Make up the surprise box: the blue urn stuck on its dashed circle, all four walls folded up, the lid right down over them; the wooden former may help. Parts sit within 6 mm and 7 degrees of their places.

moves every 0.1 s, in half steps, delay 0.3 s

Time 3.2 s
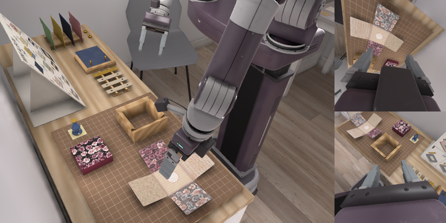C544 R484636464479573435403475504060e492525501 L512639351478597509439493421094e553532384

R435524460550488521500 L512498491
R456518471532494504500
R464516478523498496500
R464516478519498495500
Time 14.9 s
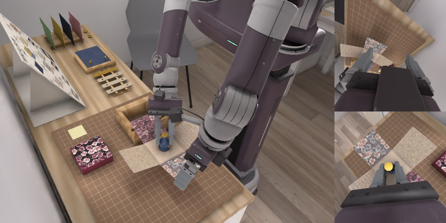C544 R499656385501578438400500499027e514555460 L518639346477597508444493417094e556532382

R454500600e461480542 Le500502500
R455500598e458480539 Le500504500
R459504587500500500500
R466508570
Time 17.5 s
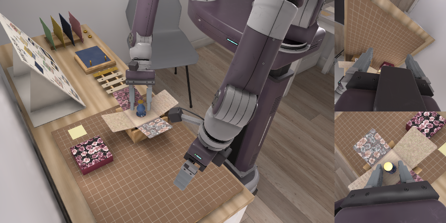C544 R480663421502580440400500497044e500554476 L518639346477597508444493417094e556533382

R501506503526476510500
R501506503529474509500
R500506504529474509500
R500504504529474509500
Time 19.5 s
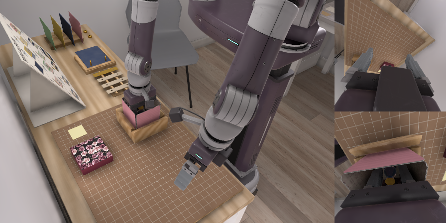C544 R481678422500600500418500443044e494556444 L518639346477597508444493417094e556533382

R501502503
hold
hold
R501486503
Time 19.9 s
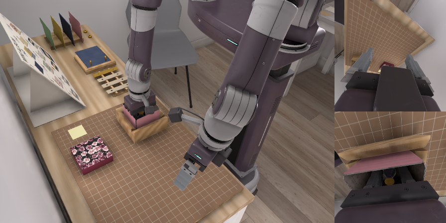C544 R480681422500600500418500443044e494558443 L518639346477597508444493417094e557532382

R501468503
R501442503
R501420503 L500498504500500500460
R499404502 L491500509498508504460
R494402499500496500488 L477504512496520507460
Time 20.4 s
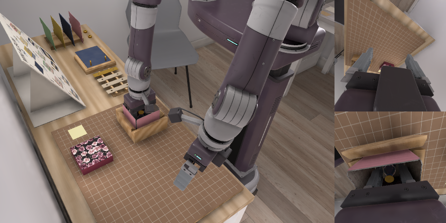C544 R480677422500600500418500443044e495552445 L518639346477597508444493417094e557532382

R473424487497476496500 L453512522494534511477
R451452473491454491500 L432520533492546514500
R430478461485438490500 L414526539489556517500
R421490457479432493500 L408530543487562520500
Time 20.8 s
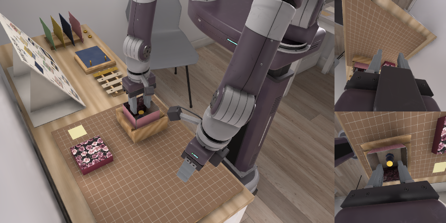C544 R480658421500600499419499441032e496538450 L514640347475596509437490423033e554534382

R423496457472430496500 L405532544485566524500
R426498459468432500500 L406532546484568525500
R431500464463434505500 L406532546482572529500
R436504467460436510500 L407534545480574532500
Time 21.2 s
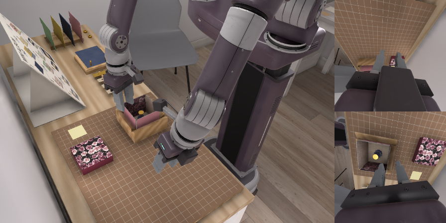C544 R465654413508599489453494412032e487543454 L496646355468594513413477456032e546543384

R444512469459438516500 L408536543476574535500
R450518470456440521500 L411536542473576537500
R455526470455444528500 L416536540469576540500
R461534472456448530500 L424534538468572542500
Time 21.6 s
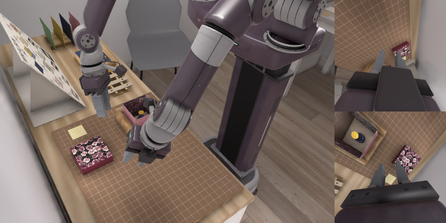C544 R451654405514594470498469405032e478552458 L477654364458589521410456507032e538557386

R469540474460454535500 L434532532469566540500
R474542477463462534500 L446528527471556536500
R485532482471472527500 L462520520478540527500
R494522490483482518500 L477514512486524517500
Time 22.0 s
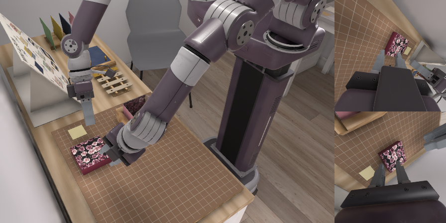C544 R441660399513584448542447426032e473564461 L460662372448581528443443559032e533574389

R499510497492492510500 L489506508492512510500
hold
hold
R504498502 L502498501
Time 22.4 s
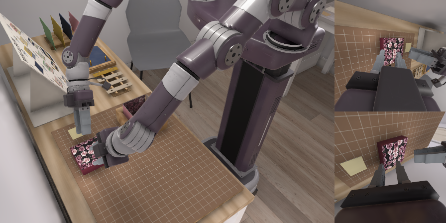C544 R438666395510576436563445445032e471573462 L452666375443576532470445578032e531582390

hold
hold
hold
hold
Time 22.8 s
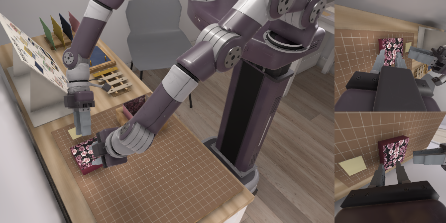C544 R438666395510576436563445445032e471573462 L452666375443576532471445579032e531583390

hold
R504498502
hold
R504498502
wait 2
R504504500 L504506505
R507512499 L505516507
R511524497 L507528513
R509530496 L504534514
R506526497 L503532511e494524499
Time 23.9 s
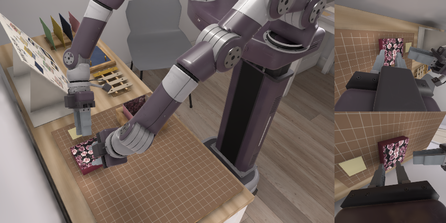C544 R438667395510576436563445445032e471574462 L452668376443576532471445579032e531584391

R504518500 L501522507
R505510498 L499510506
R507502495 L498500508
R507498495 L497498510
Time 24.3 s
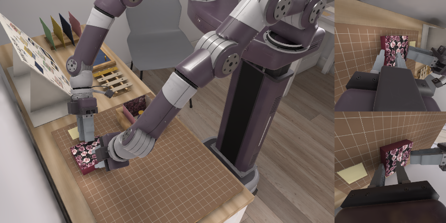C544 R440673394510576436563445445032e472579461 L452674378443576532471445579032e531588391

R506496494 L498498508
L499498506
L501498507
hold
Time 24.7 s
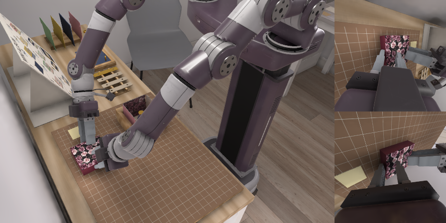C544 R440674393509576436563446445033e473580461 L452675379443576531471445579033e530589392

hold
R507484499 L501486507
R507468499 L502470508
R509442500 L504444509503502504500
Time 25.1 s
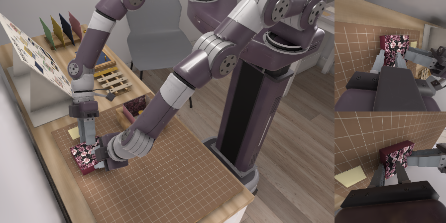C544 R440674393509576436563446445033e473580460 L452675379443576531471446579033e530588392

R511422504499500502500 L505424512
R513408505 L505410512503502504500
R517408507499498502500 L509408516
R528418520499498502500 L521418528503502504500
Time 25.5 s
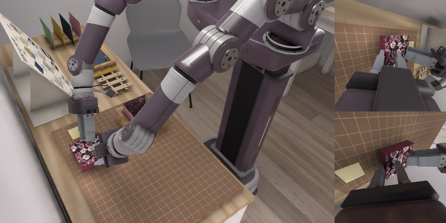C544 R441666393509576436563446445033e473568461 L452668379442575531471445579033e531579392

R542432535499498502500 L536432543503502504500
R557456550499498502500 L550458558503502504500e532440529
R567480560499498502500 L559480567503502504500e534454533
R570494564 L563496572503502504500e538470535
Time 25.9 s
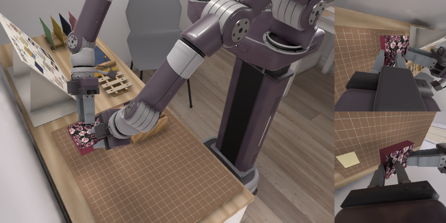C544 R444649397506577436565448444033e477550463 L456651383441574531473445579033e536562396

R572502565500498500500 L563502572503502504500e541478538
R572500565499498502500 L563502572503502504500
R572500565 L563500572503502504500
R572500565500498500500 L564500574503502504500
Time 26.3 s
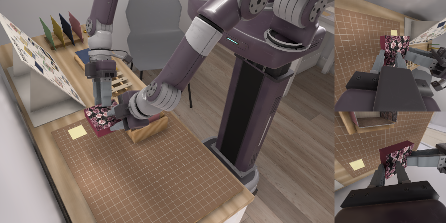C544 R457645409505577436566450444033e481539468 L468647395439573532474444579033e545554404

R570502564502498501500 L562502571503502504500
R561506552e511492513 L552506559503502504500
R547510539500500500500e503502506 L538510546
R529516523 L521514528504502502500
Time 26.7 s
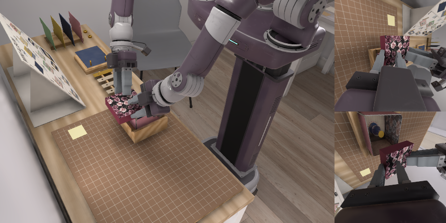C544 R470645423503577437567451444033e486534473 L482648409438572532475443578033e553549412

R516520509498498499500 L507518516
R509514500
L499502506
hold
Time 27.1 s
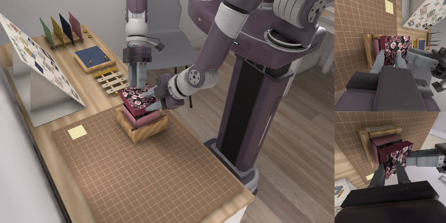C544 R478648430502578437567452443033e486536474 L489651416437571533476443578033e553549412

hold
hold
hold
hold
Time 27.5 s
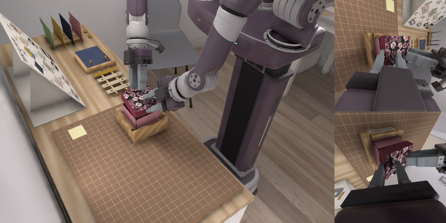C544 R478649430502578437567452443033e486536474 L489652416438571533476443578033e553549412

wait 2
R505506496496496498500 L500500504499498502500
R503510495493492496500 L500504504496494500500
R505512496 L498508504e488500500
R504510497 L495508504e484504496
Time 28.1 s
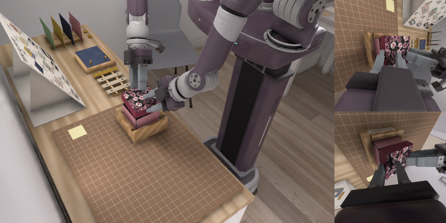C544 R478649430502577437567452444033e486537474 L489652416438571533476443578033e553549412

R501506498 L493504505e487506495
R499504497 L493500505e488504498
R499502497497498494500e496506498 L493498505501500498500e481496497
R501504498496498491500e495508504 L491498504499500493500e479490497
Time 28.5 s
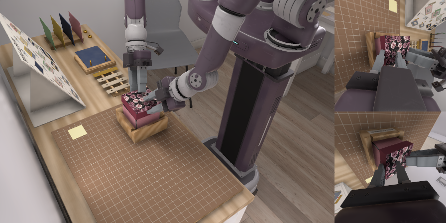C544 R477652430505576435568450447033e484540474 L489654416437572529473445579033e551549412

R501508498495498488500e497510505 L493500505499500490500e478490499
R503510499496498486500 L494502506500500491500e479492500
R505510498 L497506505500500496500e485500498
R508508498 L500506504
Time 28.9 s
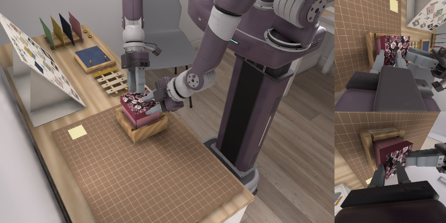C544 R476653430508575435566447447033e482542476 L488655416441575528470447579033e547547412

R509504496
hold
hold
hold
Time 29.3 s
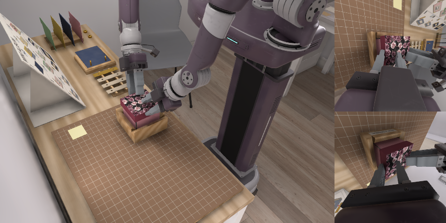C544 R476655430512574434564444448033e481544476 L488656417444578527468449580033e545547412

hold
R506506497 L497506505502502501500
R506514497496500498500 L497512505
R508518498 L497516505501502503500
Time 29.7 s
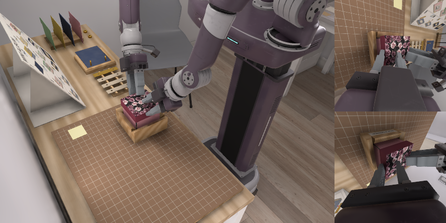C544 R477655430512574434564444448033e481544476 L489656416444578527468449580033e545547412

R506518497 L497514505
R506514497 L497512505
R506510497 L497510505
R506506497
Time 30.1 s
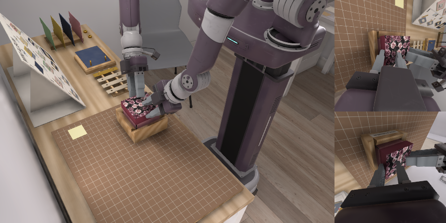C544 R477659430511574433563443448033e480548475 L489659417444578528468449580033e545550411

hold
hold
hold
R503498504 L503498499
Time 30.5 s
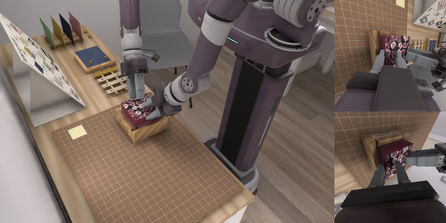C544 R477660430511574433564443448033e480549475 L489661416444578527469449580033e544551411

R499492511 L509492491
R493474521 L516474484
R491454529498500499540 L525454480500500500540
R490434543498500499540 L538434477500500500540
R492424552500500500540 L549422472500500500540
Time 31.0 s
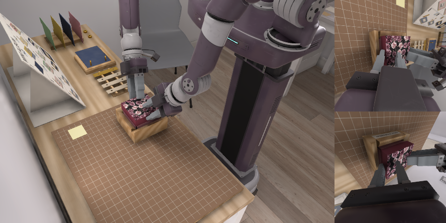C544 R476659432512573433563442448032e479547477 L489660415443577528469448580032e546549410

R493422558500500500522 L555420471500500500532
R496428557 L554428473
R496446544 L541448479
R498466529 L527466488
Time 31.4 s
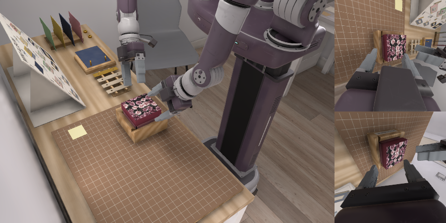C544 R474645441512573433563442448087e480533488 L497646410443577528469448580087e555536408

R499484513 L514484496
hold
hold
hold
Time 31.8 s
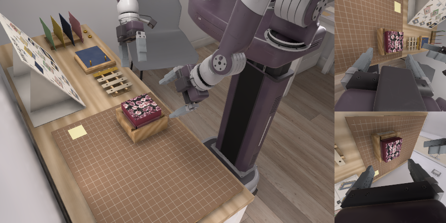C544 R473635449512573433563442448094e483526494 L505636406443577528469448580094e560528408

hold
hold
hold
hold
